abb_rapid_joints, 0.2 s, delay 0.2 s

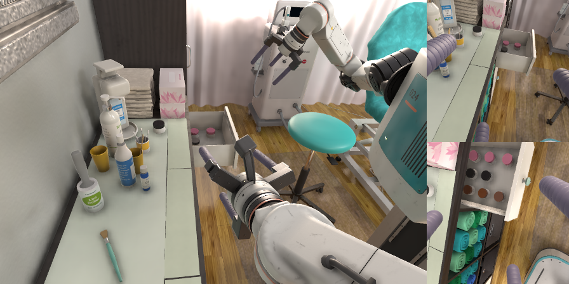R joints 146 120 67 144 20 136 -8, 388 -493 462, 47 -23 -85, -40 -92 2, 116. L joints 142 64 28 128 19 -23 103, 530 90 464, 30 -89 -34, -86 -40 32, 116. Torso joints 713. Camera 558 468 814, 1 -80 -60, -100 -6 6
T_ROB_R: MoveAbsJ [145.9,119.9,67.3,144.0,20.1,135.6,-7.7], vmax, fine, tool0;
T_ROB_R: g_MoveTo 116.0;
T_ROB_L: MoveAbsJ [141.5,64.0,27.9,127.9,18.8,-22.9,103.3], vmax, fine, tool0;
T_ROB_L: g_MoveTo 116.0;
Set_torso [712.7];

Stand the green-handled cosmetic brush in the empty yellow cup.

T_ROB_R: MoveAbsJ [147.4,118.1,65.2,143.2,20.8,135.5,-5.2], vmax, fine, tool0;
T_ROB_L: MoveAbsJ [141.4,63.8,28.0,127.8,18.9,-22.9,103.4], vmax, fine, tool0;
